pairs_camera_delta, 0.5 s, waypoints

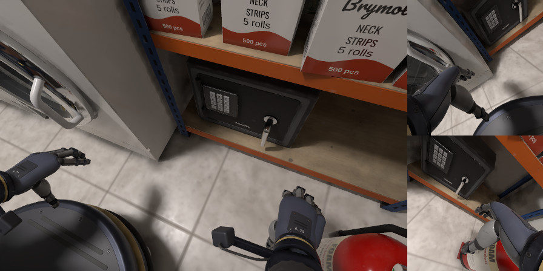R 159 175 474, 10 42 90, 46 -82 33, 94, tips 15 -8 124, 21 101 125, 4 102 125, -12 102 122, -28 101 104. L -326 112 557, 11 45 89, -41 83 -37, 96, tips 15 12 123, 21 -106 124, 4 -106 125, -13 -107 122, -28 -104 102. Camera 855, -11 -45 -89

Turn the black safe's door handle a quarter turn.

R: position x=-3 y=-41 z=+57 rotation rx=+14.6 ry=+4.9 rz=+19.7 grip=-40 thumb thumb_x=+0 thumb_y=+18 thumb_z=+0 index index_x=+0 index_y=-18 index_z=+0 middle middle_x=+0 middle_y=-20 middle_z=+0 ring ring_x=+0 ring_y=-20 ring_z=+0 little little_x=+1 little_y=-16 little_z=+5 | L: position x=+0 y=+0 z=+0
